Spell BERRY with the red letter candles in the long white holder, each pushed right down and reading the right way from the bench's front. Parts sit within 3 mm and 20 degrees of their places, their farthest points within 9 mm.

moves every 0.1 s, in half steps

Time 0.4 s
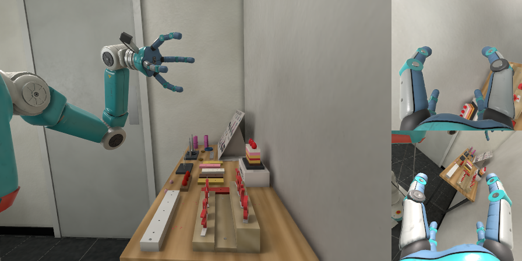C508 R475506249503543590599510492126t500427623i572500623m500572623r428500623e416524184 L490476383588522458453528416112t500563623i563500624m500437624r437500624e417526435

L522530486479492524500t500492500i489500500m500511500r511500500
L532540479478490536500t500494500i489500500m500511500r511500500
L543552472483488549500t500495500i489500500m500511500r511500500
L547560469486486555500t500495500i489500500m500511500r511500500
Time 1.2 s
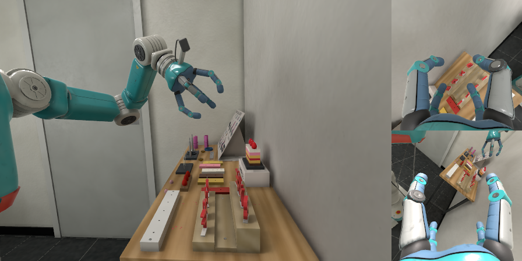C508 R475506249503543590599510492126t500427623i572500623m500572623r428500623e416524184 L508502371564570469474482405069t500545624i537500624m500463624r463500624e433504437

L547572469497472554500t500491500i487500500m500513500r513500500e580468462
L547574469501470552500t500488500i487500500m500513500r513500500e590494443
L545574468501470550500t500488500i494500500m500506500r506500500
L541576468503468549500t500487499i494500499m500506499r506500499
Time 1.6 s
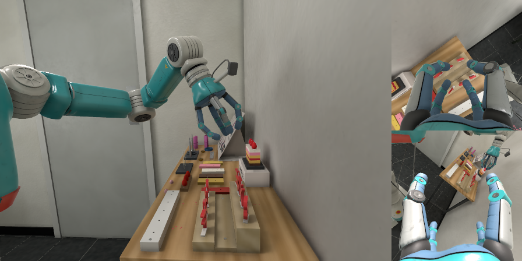C508 R476506249503543590599510492126t500427623i572500623m500572623r428500623e416523184 L517519365539590481505478403044t500532624i526500624m500474624r474500624e451501426

L539578470507466549500t500497499i496500499m500504499r504500499
L535576471511464547500t500493497i485500495m500515495r515500495e568508422
L528574477513464546500t500496500i499500500m500501500r501500500e560490428
L522566486513470535500t500497501e542488444
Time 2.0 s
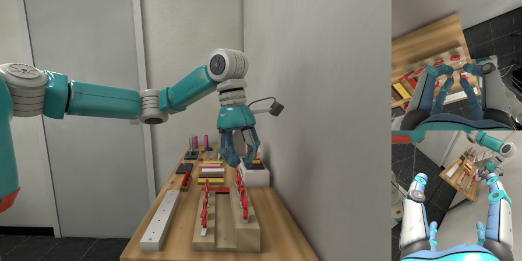C508 R476506249503543590599511492126t500427623i572500623m500572623r428500623e416524184 L524536360508600496536493407029t500524622i518500622m500482622r482500622e466503409

L513556491510478523500t500498501e526500458
L506548497507488513500t500496499i494500498m500506498r506500498
L502540498t500498500i501500500m500499500r499500500
L500528500500498500500
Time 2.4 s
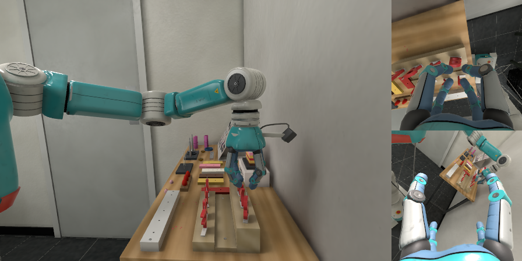C508 R476506249503543590599511492126t500427623i572500623m500572623r428500623e416524184 L526546359500600500543500410028t500522623i519500622m500481622r481500622e469504403

R498496502 L498516500t500501501
L498506502
hold
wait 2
L498496500
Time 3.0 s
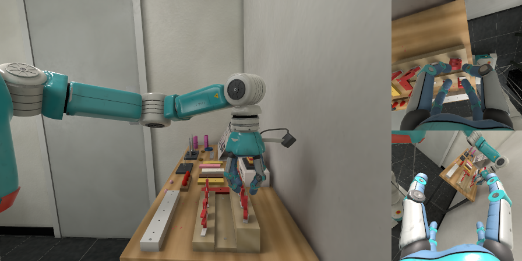C508 R476506249503543590599511492126t500427623i572500623m500572623r428500623e416524184 L526548360500600500544500410031t500523623i522500623m500478623r478500623e469505403

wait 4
L498494500
hold
hold
L496496502
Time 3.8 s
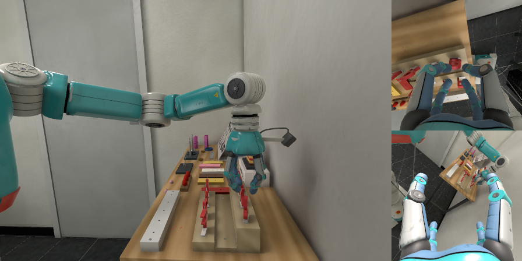C508 R476506249503543590599511492126t500427623i572500623m500572623r428500623e416524184 L526547359500600500544500410031t500523623i522500623m500478623r478500623e469505403

hold
hold
L500502502
L501510506t500499500
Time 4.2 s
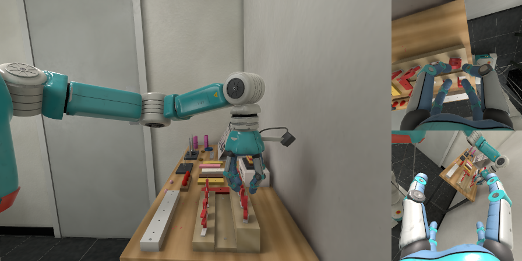C508 R476506249503543590599511492126t500427623i572500623m500572623r428500623e416524184 L526548360500600500544500410031t500523623i522500623m500478623r478500623e469505403

L501526508t500498499i498500499m500502499r502500499
L499540506t500492497i490500496m500510496r510500496
L498546504t500495500i496500501m500504501r504500501
L500540502
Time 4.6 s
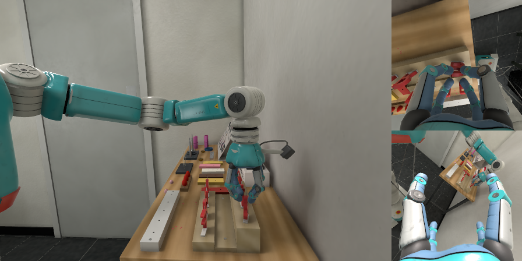C508 R476506249503543590599511492126t500427623i572500623m500572623r428500623e416524184 L526556361500600500544500410020t500517622i516500621m500484621r484500621e468508404

L500530502t500498501i499500502m500501502r501500502
L498518500t500496500i496500500m500504500r504500500
L496508500t500496500i495500500m500505500r505500500
L498500500t500496500i495500500m500505500r505500500
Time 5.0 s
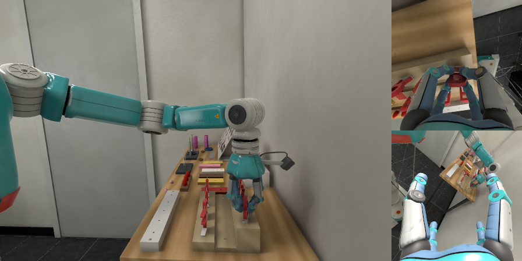C508 R476506249503543590599511492126t500427623i572500623m500572623r428500623e416524184 L526561361500600500544500410015t500514623i515500623m500485623r485500623e467510403

Lt500499500i495500500m500505500r505500500
Lt500497499i495500498m500505498r505500498
Lt500491495i486500492m500514492r514500492
L498494500t500485491i478500486m500521486r521500486
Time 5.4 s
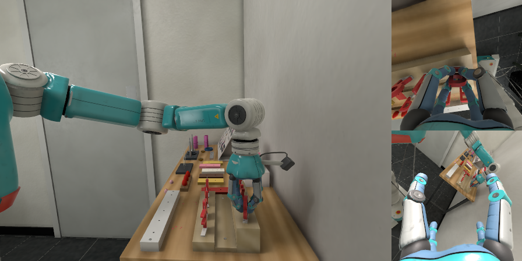C508 R476506249503543590599511492126t500427623i572500623m500572623r428500623e416524184 L526561361500600500544500410011t500513623i512500623m500488623r488500623e467510403

L498490500t500484490i477500485m500522485r522500485
L498478500i478500485
L498466502
L491456505500498500500t500486492
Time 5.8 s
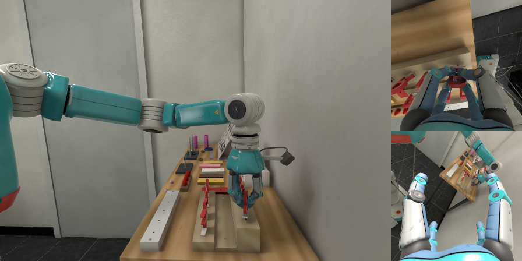C508 R476506249503543590599511492126t500427623i572500623m500572623r428500623e416524184 L526557361500600500544500410009t500511622i511500622m500489622r489500622e468509404

L478452514r520500487
L457456530500496500500
L437464546500492500500
L426476561500490502500e442490575
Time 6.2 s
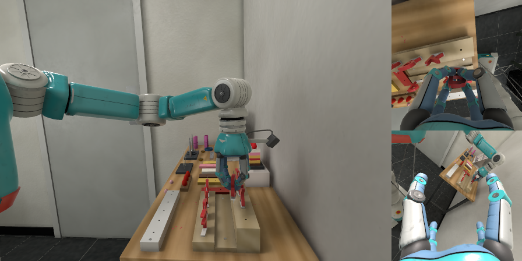C508 R476506249503543590599511492126t500427623i572500623m500572623r428500623e416524184 L518549367501600500547500412009t500511622i511500622m500489622r489500622e463505413

L423484569500490502500
L425492571500492500500
L426496573500492500500
L428498575500492500500
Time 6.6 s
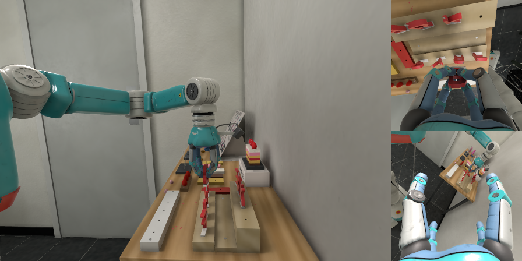C508 R476506249503543590599511492126t500427623i572500623m500572623r428500623e416523184 L502547382500600500553500415009t500511622i511500622m500489622r489500622e447499429

L430502577500490500500
L432506578500490500500
L432510580500490500500
L436514576500492500500
